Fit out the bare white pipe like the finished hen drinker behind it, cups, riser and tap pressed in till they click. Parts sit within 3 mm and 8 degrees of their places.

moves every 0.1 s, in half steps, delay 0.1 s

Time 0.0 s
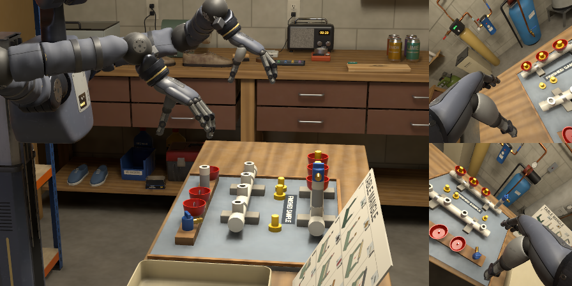C518 R481617655500600500600500491096t515488623i521606624m504606625r487607622l472604602e382573628 L525607753500600500400500509096t515512623i521394624m504394625r487393622l472396602e476590826

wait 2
Ri501500500r500489501l500498501
Ri502500500m501500500r500458494l502476507
Rm502500500r502436467l506446496
Rm502500500r503448447l507438468
Ri501500500r502475456l504461454
Rr501496478l501488464
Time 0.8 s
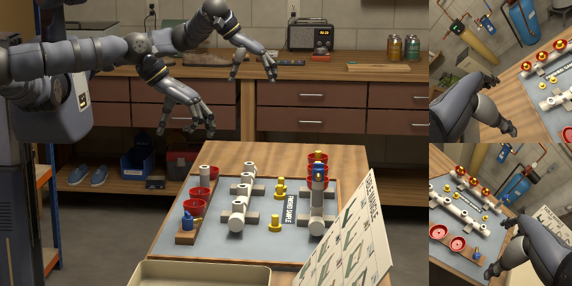C518 R481617655500600500600500491096t515488623i523606624m506606625r490540575l478538578e382573628 L525607753500600500400500509096t515512623i521394624m504394625r487393622l472396602e476590826

Rl500500483
Rr500500495l501500494
hold
Rr500500498 Li501500500r500511501l500502501
Rr500501499 Li502500500m501500500r500542494l502524507
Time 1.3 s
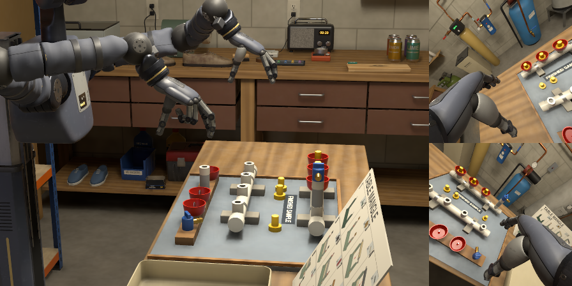C518 R481617655500600500600500491096t515488623i524605624m506606625r490540567l479539560e382573628 L525607753500600500400500509096t515512623i521394624m504394625r487393622l472396602e476590826

Lm502500500r502564467l506554496
Li502500500r503552448l507562468
Lr502525453l504539454
Lr501504475l502513465
Ll501500485
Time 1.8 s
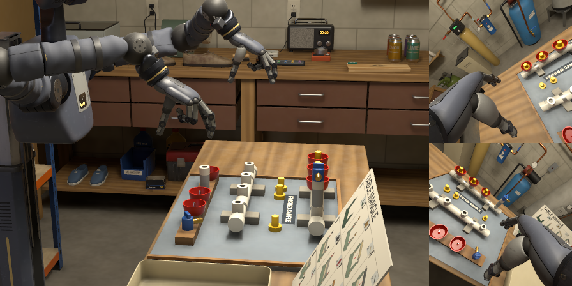C518 R481617655500600500600500491096t515488623i524605624m506606625r490540567l479539560e382573628 L525607753500600500400500509096t515512623i524395624m506394625r490460571l478462570e476590826

Lt500499500i500501500m500501500r500500497l501500493
L495508492500502500500t500491501i500512501m500509500
L485520476500504500500t500489501i500515501m500512500
L472536456500506500500t500485501i500513500m500512500
L464550440500510500500t500488500i500504500m500512500
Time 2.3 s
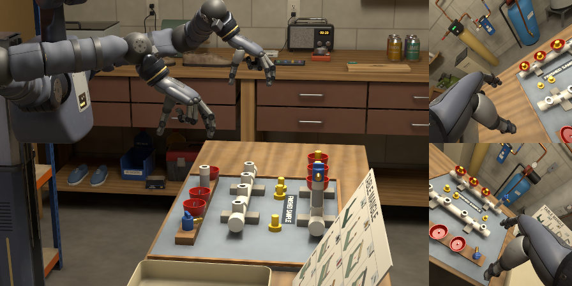C518 R481617655500600500600500491096t515488623i524605624m506606625r490540567l479539560e382573628 L522611748500600500401500511079t515501624i524409625m506405625r490460566l479461559e476592824

L457560430500512500500t500494500i500504500m500505500
L454560428500512500500t500497500m500505500
L454560428500512500500t500494500i500504500m500501500
L454562428500512500500t500488500i500505500m500503500r500499498l500499498e500524452
L456562428500512500500t500499500i500501500m500501500r500499500l500499500e499526453
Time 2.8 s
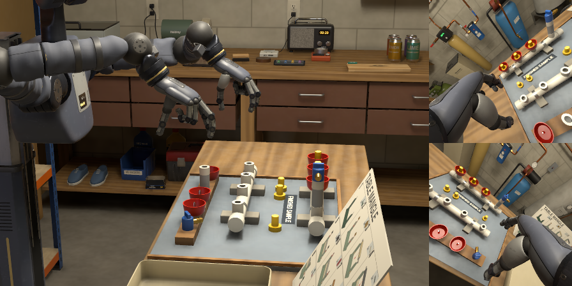C518 R481617655500600500600500491096t515488623i524605624m506606625r490540567l479539560e382573628 L510628729500600500402500522061t515489624i524414625m506412625r490460566l479461559e477599813

L456560428498512501500t500504500i500499500l500500501e497528447
L455560427498512501500r500500501e495522451
L454562428500512500500e491500449
L454560428500512500500e490484447
L455558429500512500500e487494442
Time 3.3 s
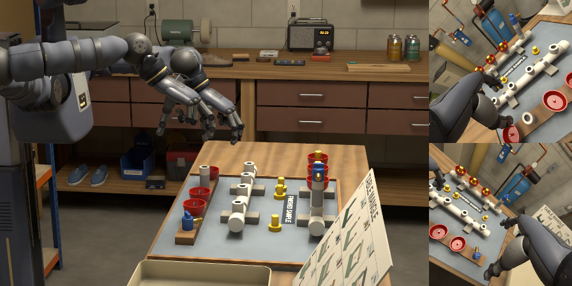C518 R481617655500600500600500491096t515488623i524605624m506606625r490540567l479539560e382573628 L499642711500600501405500532065t515493624i524413625m506413625r490460566l479461560e475602799

L456558431499512498500e487514442
L457560433499512498500e481538441
L467552445498510501500e482544454
L478546466498508501500e488536474
L491532487
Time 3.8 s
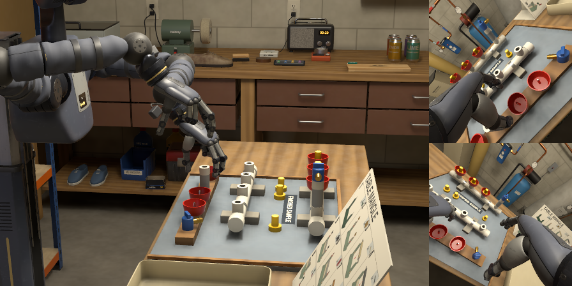C518 R481617655500600500600500491096t515488623i524605624m506606625r490540567l479539560e382573628 L488659694500600500409500542065t515493624i524413625m506413625r490460566l479461560e471609786

hold
hold
hold
L498502501
L498514501
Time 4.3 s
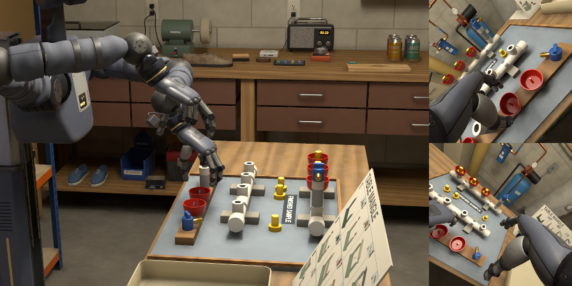C518 R481617655500600500600500491096t515488623i524605624m506606625r490540567l479539560e382573628 L488661693500600500409500542065t515493624i524413625m506413625r490460566l479461560e471611786

L501528502
L501534502
L500534500t500495500i500504500m501504500
L500524500i500505500m501505500
L500514500t500495500i500505500m500505500
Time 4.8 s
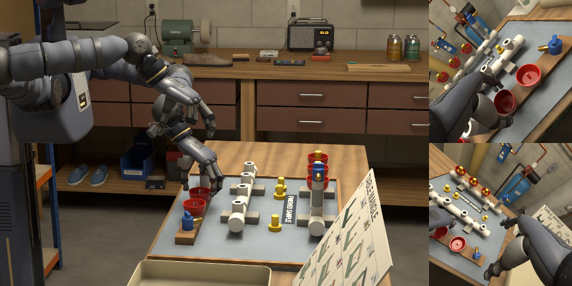C518 R481617655500600500600500491096t515488623i524605624m506606625r490540567l479539560e382573628 L488668693500600500409500542059t515490624i524416625m507416625r490460566l479461560e470615786

Lt500495500i500505500m500505500e498512501
L498502501t500496500i500505500m500505500
Lt500496500i500505500m500505500
L500496500t500499500i500501500m500501500
L500478500t500492499i500502499m500502499r500500498l500500498
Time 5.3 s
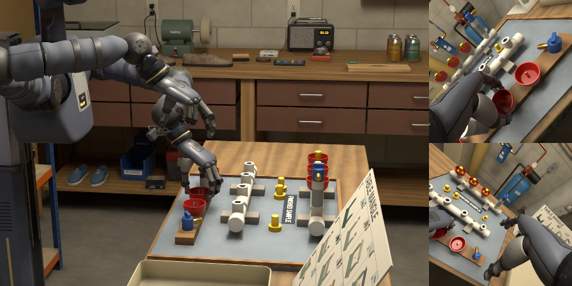C518 R481617655500600500600500491096t515488623i524605624m506606625r490540567l479539560e382573628 L488669694500600500409500542052t515488625i524421625m506421626r490460566l479461560e470617786

L504456502t501486498i499505499m500505498r500500497l501500497
L520444509t501485498i499506499m500506498
L540442517t501485498i499508499m500508498r500500497l501499497
L559446526i499509500m500508499r500500497
L570450531l501500498
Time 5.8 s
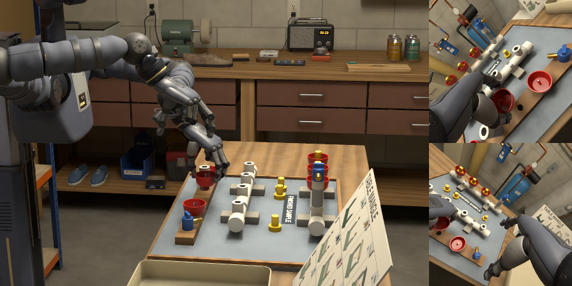C518 R481617655500600500600500491096t515488623i524605624m506606625r490540567l479539560e382573628 L498654697500600500409500542049t515485624i524421625m507421625r490460562l479460556e472610789

L575452532r500500497l500500498e511466528
L574454533e511458524
L573454532r500499497l500500498e507468522
L569460529e504466517
L550480522i500507499r500499498l500499498e502476511
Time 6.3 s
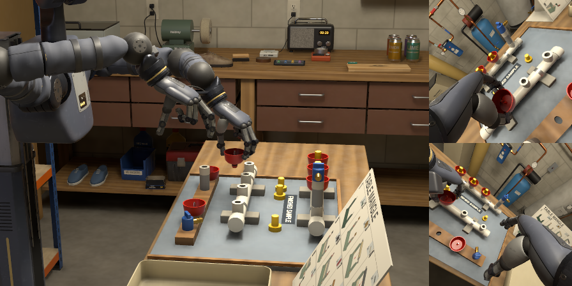C518 R481617655500600500600500491096t515488623i524605624m506606625r490540567l479539560e382573628 L515644705500600500409500542049t515485624i524422626m507422625r490459558l479460553e474601795

L530502514e501486509
hold
L504502502i499507499r499499499l500499499
hold
hold
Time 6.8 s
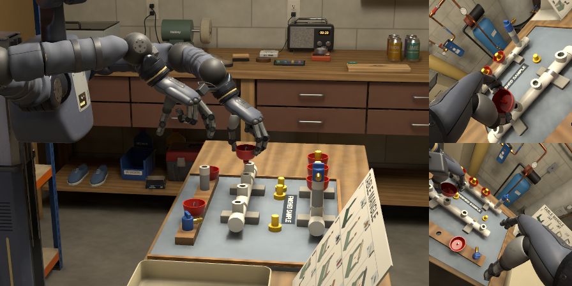C518 R481617655500600500600500491096t515488623i524605624m506606625r490540567l479539560e382573628 L519644707500600500409500542049t515485624i524422626m507421625r490458557l478459551e475599796

L500512500499500498500r500499499
L497524499
L497530499497500499500
L500528500
L501526502499500498500
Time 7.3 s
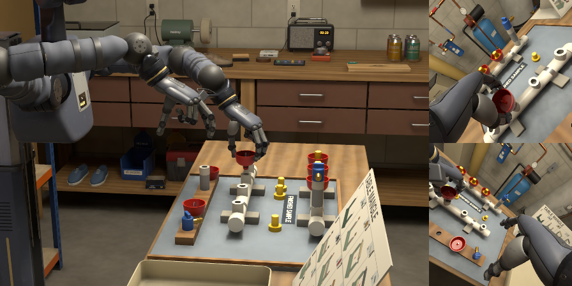C518 R481617655500600500600500491096t515488623i524605624m506606625r490540567l479539560e382573628 L519650707501600499409501542049t515485624i524422626m507421625r490457556l478458551e475603796

L498524501
L498522501
L500520500
L500514500
hold
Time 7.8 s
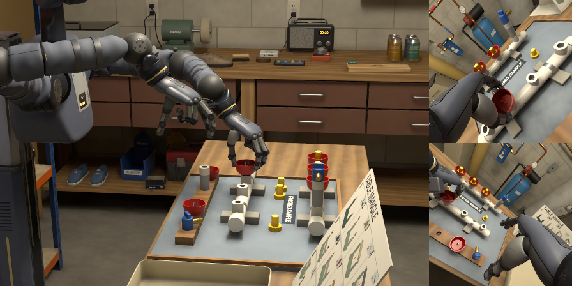C518 R481617655500600500600500491096t515488623i524605624m506606625r490540567l479539560e382573628 L519655707501600498409502542049t515486624i524422626m507421625r490457556l478458551e475606797

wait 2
Lt500493499i500504499m500504499
Lt499500500i500501500m500501500
Lt500501500i500498500m500498500
Lt500502500i500497500m500497500
Lt501503500i500496500m500496500
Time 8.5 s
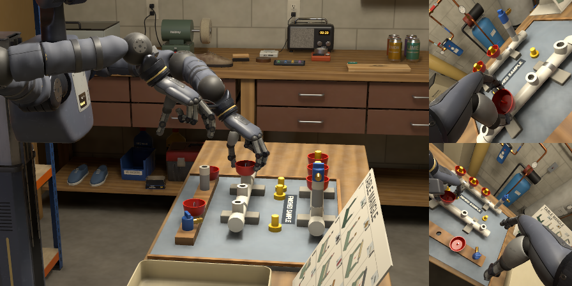C518 R481617655500600500600500491096t515488623i524605624m506606625r490540567l479539560e382573628 L519655707501600498409502542053t515488624i524420625m507419625r490457556l478458551e475606797

Lt500504500i500496500m500496500r500501502l500501501
Lr500503503l501503503
Lr500502506l501502505
L501488502r500501504
L501468502502500503500
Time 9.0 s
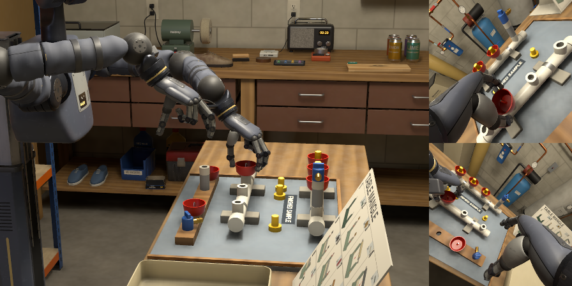C518 R481617655500600500600500491096t515488623i524605624m506606625r490540567l479539560e382573628 L519655707501600498409502542061t515491624i524416625m507415625r490460560l479461555e475606797

L499464503t500494500i500505500m500509500r500500505l500500504
L498478501m500510500
L501492502i500505500m500505500
L503496501t500496500i500505500m500504500
Lt500496500i500505500
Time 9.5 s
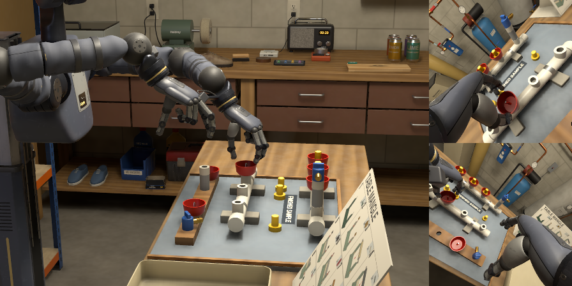C518 R481617655500600500600500491096t515488623i524605624m506606625r490540567l479539560e382573628 L519649707500600499409500542049t515486624i524421625m507423626r490460566l478461559e475603796

L500502500t500496500
L498504501t500499500i499501500
L498508501t500493499i499504499m500504499r500500499l501500499
L500510500t500498500i500501500m499500500r500500501l501500500
L500514500t500493499i500504499m500503499r500500499
